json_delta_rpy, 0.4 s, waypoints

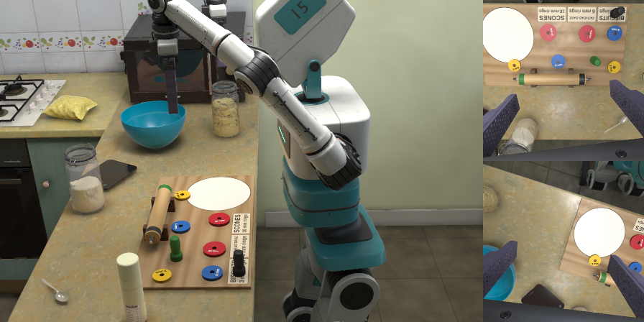R 290 -332 417, 0 0 -100, 0 100 0, 128. L 440 27 433, 0 0 -100, 0 100 0, 128. Base. Camera 413 1594 1074, -8 -88 -47, -99 11 -4

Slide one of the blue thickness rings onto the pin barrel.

{"right": {"position": {"x": 22.5, "y": -19.5, "z": -71.6}, "rotation": {"roll": 9.4, "pitch": -8.4, "yaw": -12.9}}, "left": {"position": {"x": -12.3, "y": 39.0, "z": -59.7}, "rotation": {"roll": 0.1, "pitch": 0.0, "yaw": 10.0}, "grip": 0.69}}
